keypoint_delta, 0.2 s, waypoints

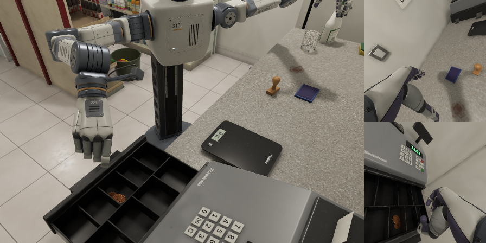R -167 449 372, -9 97 -23, 31 -20 -93, 16, tips 17 25 106, 17 69 108, 7 44 74, -10 41 66, -21 39 59. L 574 332 1042, 0 100 0, -39 0 92, 96, tips 15 12 123, 21 -106 124, 4 -106 125, -13 -107 122, -28 -104 102. Base. Camera 626, 1 67 75, 100 -2 0

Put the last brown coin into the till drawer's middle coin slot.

done
